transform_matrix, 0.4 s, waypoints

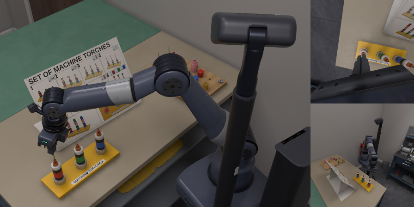R 368 521 183, 17 16 -97, 67 -74 0, 2. Base. Camera -514 693 1147, 62 -40 -67, -54 -84 0
matrix: 0.723 0.669 0.173 0.368 0.649 -0.743 0.160 0.521 0.235 -0.003 -0.972 0.183; gripper: 0.002
base: 0.000 0.000 0.000

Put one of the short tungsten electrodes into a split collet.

matrix: 0.723 0.669 0.173 0.368 0.650 -0.743 0.159 0.521 0.235 -0.002 -0.972 0.173; gripper: 0.000
